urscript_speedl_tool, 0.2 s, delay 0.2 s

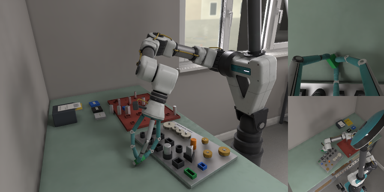R -41 429 562, -36 88 -29, -10 28 96, 23, tips 0 -26 199, 4 2 198, -20 13 199. Base. Camera 1301, -2 34 94, 100 5 0

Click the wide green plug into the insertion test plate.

speedl(in_tool([0.005, 0.004, -0.007, 0.16, -0.50, 1.04]), a=5)
rq_move(244)
set_thumb([0.000, 0.000, 0.000])
set_index([0.000, 0.000, 0.000])
set_middle([0.000, 0.000, 0.000])
set_base([0.000, 0.000, 0.00])
